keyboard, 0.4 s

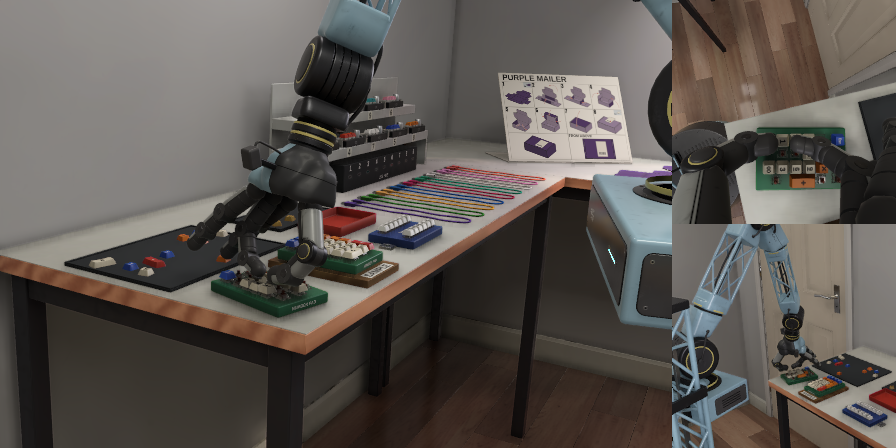R -78 302 919, -28 93 -25, -70 -2 71, 13, tips 0 -19 158, 30 123 158, 0 17 161, -30 123 158. Camera 340, 1 24 97, 100 -4 0

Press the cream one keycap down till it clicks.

> a2 f2 k1 l1 x11 thumb 0 6 0 index 0 1 -1 middle 0 -6 0 ring 0 1 -1
